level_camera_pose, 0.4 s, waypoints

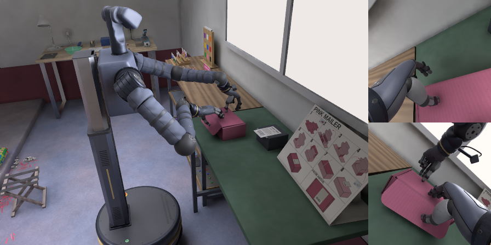R 119 746 1390, 41 90 17, 83 -44 34, 59, tips 15 17 125, 21 91 127, 4 90 125, -12 97 122, -28 97 106. L 239 733 1491, -11 99 -7, -84 -13 -52, 65, tips 13 -5 124, 23 -85 125, 6 -85 125, -10 -40 66, -22 -39 60. Base. Camera 1601, -3 47 88, 100 6 0
R530686598541590517583456534059t500500500i500500500m500500500r500500500l500500500 L560683623489599493416487448065t500500500i500500500m500500500r500500500l500500500 B500500500

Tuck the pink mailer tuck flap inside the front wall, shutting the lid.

R524687596538591516584458535079t500484499i500504499m500505500 L566684625488599492416485448061t501496500r500499500l500500499
